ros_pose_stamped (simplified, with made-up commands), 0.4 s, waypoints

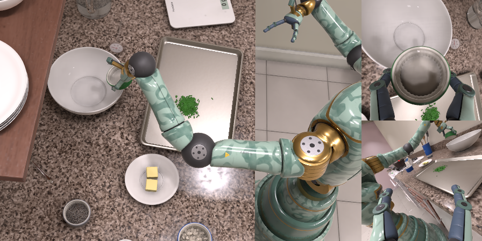R 382 -101 128, -18 98 -9, 91 13 -39, 83, tips 0 -50 96, 0 49 97. L 546 371 139, 48 5 -88, 43 -88 19, 61, tips 0 36 96, 0 -36 97. Camera -59 804 1337, 30 -35 -89, -64 -76 9
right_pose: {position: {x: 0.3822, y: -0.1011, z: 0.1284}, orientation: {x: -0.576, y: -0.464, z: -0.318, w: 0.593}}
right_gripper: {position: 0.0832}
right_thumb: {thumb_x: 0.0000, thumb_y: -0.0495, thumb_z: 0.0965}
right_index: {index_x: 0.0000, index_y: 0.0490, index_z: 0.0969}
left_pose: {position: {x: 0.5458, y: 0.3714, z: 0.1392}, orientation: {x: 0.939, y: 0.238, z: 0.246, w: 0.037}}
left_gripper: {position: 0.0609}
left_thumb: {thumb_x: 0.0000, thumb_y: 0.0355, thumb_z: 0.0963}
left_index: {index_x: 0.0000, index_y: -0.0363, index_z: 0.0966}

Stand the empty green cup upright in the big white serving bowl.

left_pose: {position: {x: 0.5876, y: 0.4163, z: 0.1266}, orientation: {x: 0.908, y: 0.194, z: 0.361, w: -0.081}}
left_gripper: {position: 0.0463}
left_thumb: {thumb_x: 0.0000, thumb_y: -0.0005, thumb_z: 0.0868}
left_index: {index_x: 0.0000, index_y: 0.0153, index_z: 0.0728}
